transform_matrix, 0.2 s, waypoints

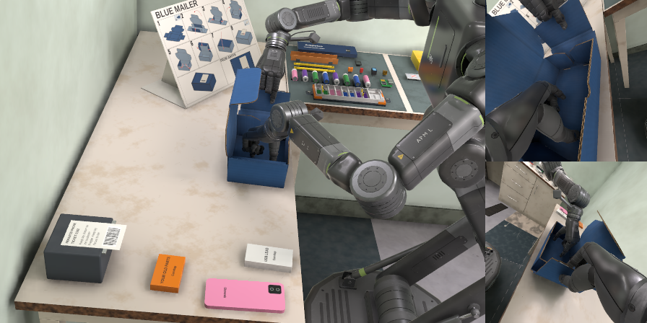R 441 -151 934, 2 18 -98, 13 97 18, 0, tips 15 38 124, 17 50 125, 6 45 63, -10 42 56, -22 42 51. L 453 25 837, 0 0 -100, -57 82 0, 51, tips 14 -2 124, 14 -91 126, 6 -44 73, -10 -40 65, -21 -40 58. Base. Camera 495 1344 1694, 1 -84 -55, -99 -6 9
right matrix: -0.992 0.128 0.020 0.441 0.129 0.975 0.182 -0.151 0.004 0.183 -0.983 0.934; gripper: 0.000; thumb: 0.015 0.038 0.124; index: 0.017 0.050 0.125; middle: 0.006 0.045 0.063; ring: -0.010 0.042 0.056; little: -0.022 0.042 0.051
left matrix: -0.823 -0.567 0.004 0.453 -0.567 0.823 -0.003 0.025 -0.001 -0.004 -1.000 0.837; gripper: 0.051; thumb: 0.014 -0.002 0.124; index: 0.014 -0.091 0.126; middle: 0.006 -0.044 0.073; ring: -0.010 -0.040 0.065; little: -0.021 -0.040 0.058
base: 0.000 0.000 0.000

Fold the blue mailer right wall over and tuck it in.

right matrix: -0.992 0.129 0.011 0.442 0.130 0.983 0.133 -0.131 0.006 0.133 -0.991 0.937; thumb: 0.017 0.057 0.117; index: 0.021 0.029 0.116; ring: -0.011 0.042 0.057; little: -0.021 0.042 0.051
left matrix: -0.825 -0.565 -0.013 0.448 -0.565 0.825 0.014 0.028 0.003 0.019 -1.000 0.818; gripper: 0.055; thumb: 0.015 0.000 0.125; index: 0.015 -0.095 0.126; middle: 0.006 -0.044 0.072; ring: -0.010 -0.040 0.064
